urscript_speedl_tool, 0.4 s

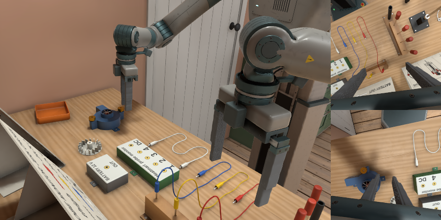R -122 485 966, -1 100 0, 39 1 -92, 40. L 158 360 435, 0 100 0, 45 0 -89, 128. Base. Camera 1396, 2 46 89, 100 -5 0

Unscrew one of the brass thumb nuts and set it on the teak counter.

speedl(in_tool([0.000, -0.163, 0.053, 0.00, 0.00, 0.09]), a=5) # right
rq_move(175) # right
speedl(in_tool([0.001, 0.000, 0.000, 0.00, 0.00, 0.00]), a=5) # left
rq_move(0) # left
set_base([0.000, 0.000, 0.000])
